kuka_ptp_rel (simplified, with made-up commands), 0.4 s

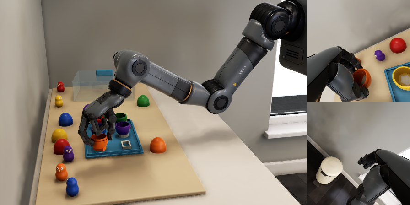R joints 3 0 -18 144 -11 -111 12, 428 -183 991, 0 0 -100, 100 0 0, 96, tips 17 -13 122, 29 106 123, 6 107 125, -18 107 121. L joints 7 29 93 93 -12 -84 2, 23 793 918, -1 0 -100, 14 -99 0, 41, tips 16 -17 123, 26 -76 125, 6 -74 124, -13 -42 57. Torso joints 651. Base. Camera -968 1015 1386, 88 -34 -34, -36 -93 -1

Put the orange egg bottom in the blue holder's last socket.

L: PTP_REL {A1 -0.97, A2 -3.39, A3 0.19, A4 7.42, A5 10.32, A6 -5.04, A7 -13.28}
L: GRIP(25.9)
